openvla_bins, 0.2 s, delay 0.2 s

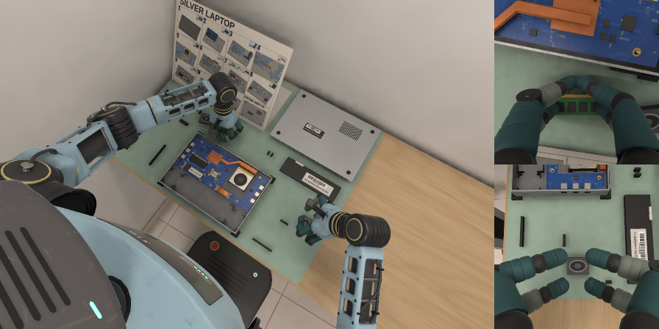R 162 144 791, -38 3 93, 55 -79 26, 16, tips 19 -16 109, 19 16 109, -19 16 109, -19 -16 109. L -77 -104 994, -3 50 86, -92 -36 17, 0, tips 19 6 130, 19 -6 131, -19 -30 131, -19 33 131. Base. Camera 916, -5 -33 -94

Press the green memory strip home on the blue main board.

128 128 128 128 128 128 36 128 128 128 128 128 128 128 128 128 128 128 128 128 124 116 128 128 128 0 128 128 128 128 128 128 128 128 128 128 128 128 128 128 128
